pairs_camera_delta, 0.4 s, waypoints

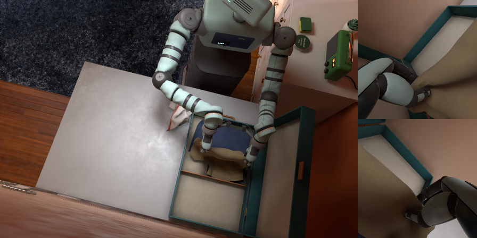R 124 132 1356, -7 32 95, -26 91 -32, 1, tips 17 32 104, 18 48 106, 2 45 104. L 314 185 1351, -6 32 94, 26 -91 33, 1, tips 20 -35 103, 18 -50 106, 3 -46 103. Base. Camera 1495, 7 -31 -95

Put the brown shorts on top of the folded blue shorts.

R: position x=+27 y=-89 z=+113 rotation rx=-0.1 ry=-0.2 rz=+0.3 grip=-1 thumb thumb_x=+1 thumb_y=+30 thumb_z=-16 index index_x=-2 index_y=-22 index_z=-11 middle middle_x=+1 middle_y=-8 middle_z=-4 | L: position x=+26 y=-91 z=+115 rotation rx=+0.3 ry=+0.0 rz=+0.0 grip=-1 thumb thumb_x=-3 thumb_y=-27 thumb_z=-15 index index_x=-2 index_y=+21 index_z=-9 middle middle_x=+0 middle_y=+6 middle_z=-3 | base forward=+0 left=+0 turn_left=+0.0
